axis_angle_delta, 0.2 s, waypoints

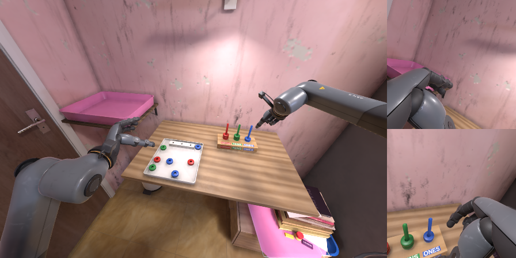R 634 -427 248, 32 23 -92, 52 -85 -4, 32, tips 17 13 123, 27 80 125, 6 44 75, -13 40 66. L 520 116 333, 61 -68 -42, -80 -52 -30, 96, tips 17 13 122, 29 -106 124, 6 -107 125, -18 -107 121. Camera 137 -12 603, 81 -11 -58, -13 -99 0

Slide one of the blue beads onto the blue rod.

right position: -0.9 0.7 0.2; rotation: 0.44 0.87 0.24 0.4; gripper: 3.3; thumb: 0.0 0.0 0.0; index: 0.0 0.0 0.0; middle: 0.0 0.0 0.0; ring: 0.0 0.1 -0.1
left position: 0.0 0.0 0.0
